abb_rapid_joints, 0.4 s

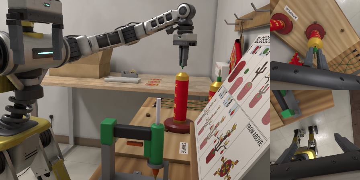R joints 125 60 -80 124 -51 111 -106, 275 -220 353, 0 0 -100, 0 -100 0, 110. L joints 110 51 -90 68 96 -109 -122, 505 377 304, 0 0 -100, -64 77 0, 12. Torso joints 413. Base. Camera 643 -654 392, -31 93 -20, 95 33 2
T_ROB_R: MoveAbsJ [124.7,59.6,-79.6,123.8,-50.7,111.2,-106.4], vmax, fine, tool0;
T_ROB_R: g_MoveTo 110.0;
T_ROB_L: MoveAbsJ [110.3,51.1,-90.4,68.0,96.1,-108.9,-122.5], vmax, fine, tool0;
T_ROB_L: g_MoveTo 12.4;
Set_torso [413.4];
Set_base [0.0,0.0,0.0];

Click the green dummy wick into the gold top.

T_ROB_L: MoveAbsJ [108.7,52.1,-90.4,69.1,95.6,-107.4,-122.5], vmax, fine, tool0;
T_ROB_L: g_MoveTo 0.0;
